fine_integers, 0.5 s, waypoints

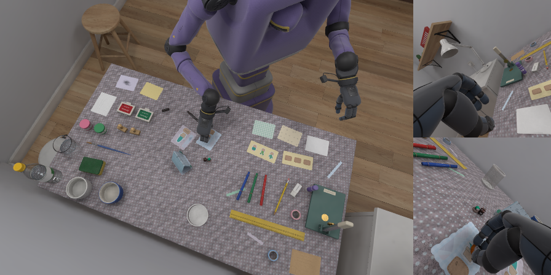R 343 -422 31, -1 0 -100, 71 -70 -1, 6, tips 17 28 105, 26 50 106, 7 50 106. L 539 84 179, 34 -5 -94, -93 16 -34, 22, tips 16 -21 105, 26 -58 106, 7 -58 106. Camera 672 -563 1008, -31 13 -94, 42 91 -1
34323,-42222,3087,-28969,-12058,119,634,1693,2814,10502,2632,5007,10645,718,5010,10646,53944,8387,17888,-18611,22085,-3847,2155,1641,-2132,10539,2632,-5847,10610,718,-5847,10610

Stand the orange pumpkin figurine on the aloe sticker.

34402,-42180,1985,-28924,-12051,-12,0,1793,3865,10152,2632,3935,10151,718,4460,10396,53986,8347,17851,-18599,22067,-3863,2170,1655,-2104,10543,2632,-5867,10616,718,-5868,10616
